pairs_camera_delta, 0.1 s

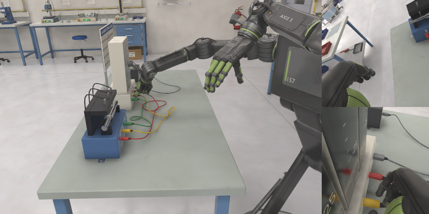R -133 -61 1403, -44 82 37, 19 -31 93, 14, tips 17 26 106, 17 67 108, 6 43 74, -10 40 64, -22 40 58. L 189 -71 764, 3 91 41, 91 -20 36, 96, tips 15 12 123, 21 -106 124, 4 -106 125, -13 -107 122, -28 -104 102. Base. Camera 1446, -3 -91 -41

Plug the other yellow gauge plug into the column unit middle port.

R: position x=+17 y=-17 z=-6 rotation rx=+0.0 ry=+0.0 rz=-0.1 grip=+1 thumb thumb_x=+0 thumb_y=+0 thumb_z=+0 index index_x=+0 index_y=+0 index_z=+0 middle middle_x=-1 middle_y=+0 middle_z=+0 ring ring_x=+0 ring_y=+0 ring_z=+1 little little_x=+0 little_y=+0 little_z=+0 | L: position x=+0 y=+0 z=+0 | base forward=+0 left=+0 turn_left=+0.0
